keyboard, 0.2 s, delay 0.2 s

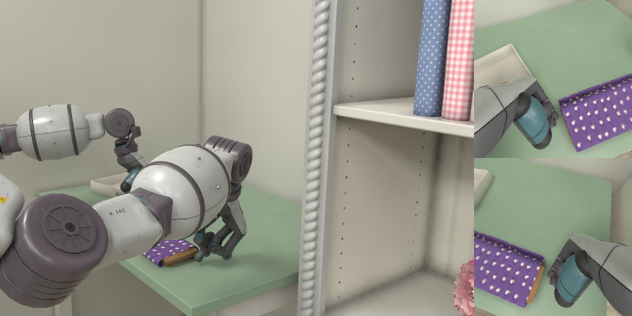R -70 473 1102, -56 82 -3, 70 50 52, 0, tips 29 54 100, 26 60 154, 9 54 93. L -261 472 1360, -19 83 -53, -69 -50 -52, 0, tips 30 -55 100, 26 -60 154, 8 -54 93. Base. Camera 496, 0 22 97, 100 -2 0

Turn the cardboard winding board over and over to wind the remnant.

R> a8 s7 i8 l11 L> a9 s6 i8 l11
